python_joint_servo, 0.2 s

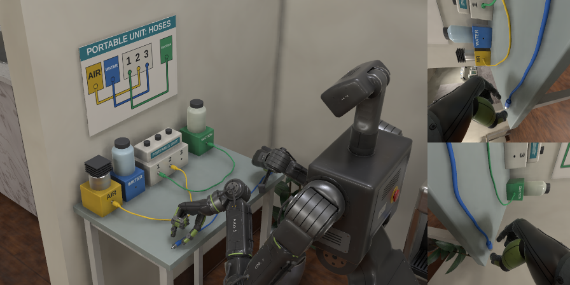R joints 12 15 -28 123 -38 -104 -2, 425 -276 881, -2 -73 -68, 100 -5 2, 16, tips 15 25 124, 15 69 125, 6 44 74, -10 41 66, -22 39 59. L joints 22 13 -41 117 -35 -108 4, 449 205 881, 6 73 -68, -100 6 -3, 16, tips 15 -25 124, 15 -69 125, 6 -44 74, -10 -40 66, -21 -39 60. Torso joints 408. Base. Camera -345 1144 1935, 50 -70 -51, -81 -59 1
right.servo_j([0.218, 0.254, -0.483, 2.145, -0.663, -1.824, -0.041])
right.gripper.move(0.016)
right.move_thumb(0.015, 0.025, 0.124)
right.move_index(0.015, 0.069, 0.125)
right.move_middle(0.006, 0.044, 0.074)
right.move_ring(-0.010, 0.041, 0.066)
right.move_little(-0.022, 0.039, 0.059)
left.servo_j([0.377, 0.230, -0.721, 2.036, -0.618, -1.893, 0.066])
left.gripper.move(0.016)
left.move_thumb(0.015, -0.025, 0.124)
left.move_index(0.015, -0.069, 0.125)
left.move_middle(0.006, -0.044, 0.074)
left.move_ring(-0.010, -0.040, 0.066)
left.move_little(-0.021, -0.039, 0.060)
torso.move(0.408)
base.move(0.000, 0.000, 0.000)

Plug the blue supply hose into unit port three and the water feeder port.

right.servo_j([0.169, 0.215, -0.452, 2.119, -0.702, -1.753, -0.046])
right.move_thumb(0.015, 0.024, 0.124)
right.move_middle(0.006, 0.043, 0.074)
right.move_little(-0.021, 0.039, 0.059)
left.servo_j([0.337, 0.224, -0.708, 2.018, -0.636, -1.841, 0.074])
left.gripper.move(0.017)
left.move_middle(0.007, -0.044, 0.073)
